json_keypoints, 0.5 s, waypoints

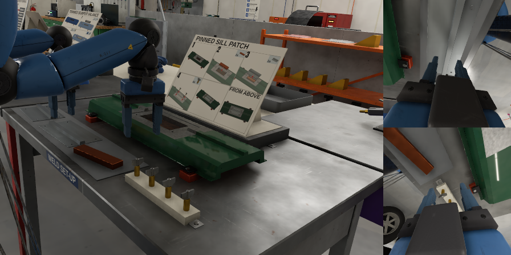R 359 -215 110, 0 -1 -100, 96 -28 0, 62. L 302 152 64, 0 0 -100, -100 -7 0, 44. Base. Camera -79 -893 399, 63 71 -32, 76 -64 7
{"right": {"points": [358.2, -213.8, 230.3, 319.2, -203.3, 110.1, 397.9, -226.0, 110.5]}, "left": {"points": [301.9, 151.6, 184.0, 269.9, 149.4, 64.0, 334.0, 154.1, 64.1]}, "base": [0.0, 0.0, 0.000]}

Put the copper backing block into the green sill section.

{"right": {"points": [307.2, -104.5, 200.9, 266.6, -112.6, 81.1, 346.9, -96.2, 80.8]}, "left": {"points": [300.7, 149.5, 161.7, 268.8, 147.9, 41.6, 332.9, 151.8, 41.7]}, "base": [0.2, 0.1, 0.000]}
